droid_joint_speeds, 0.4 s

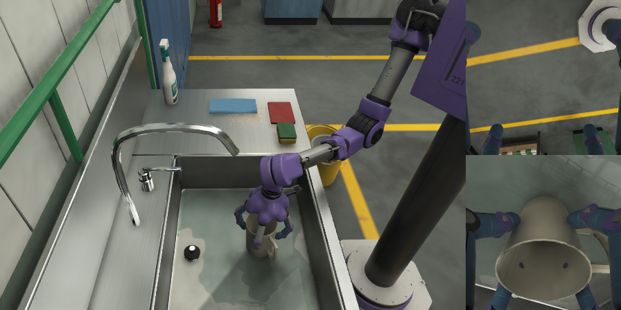R joints 21 -6 79 32 -118 2, 627 -218 761, 9 -3 -100, 78 63 5, 89, tips 0 -53 178, 55 0 178, 0 55 178, -54 0 178. L joints -2 137 118 -71 81 -93, 444 406 1193, 0 0 -100, 0 -100 0, 195, tips 0 110 179, 110 0 179, 0 -110 179, -110 0 179. Camera 1072 242 1674, -43 -60 -68, -82 58 1

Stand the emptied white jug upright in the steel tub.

[0.00, 0.00, 0.00, 0.00, 0.00, 0.00, 0.40, 0.000, -0.039, 0.000, 0.041, 0.000, 0.000, 0.000, 0.041, 0.001, -0.041, 0.000, 0.000, 0.00, 0.00, 0.00, 0.00, 0.00, 0.00, 0.00, 0.000, 0.000, 0.000, 0.000, 0.000, 0.000, 0.000, 0.000, 0.000, 0.000, 0.000, 0.000]
